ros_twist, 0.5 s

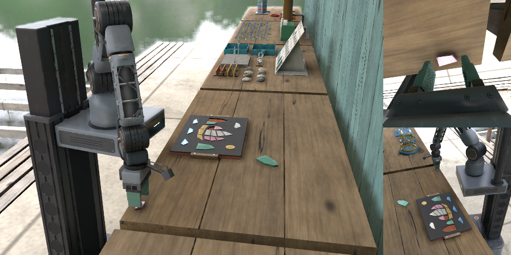R 322 -275 857, 0 1 -100, 18 -98 -1, 53. Base. Camera 884 -1187 1506, -36 85 -38, 92 39 -2

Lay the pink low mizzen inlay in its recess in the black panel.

twist: {linear: {x: 0.000, y: 0.000, z: -0.023}, angular: {x: 0.00, y: 0.00, z: 0.00}}
gripper: {position: 0.047}
cmd_vel: {linear: {x: 0.000, y: 0.000}, angular: {z: 0.000}}
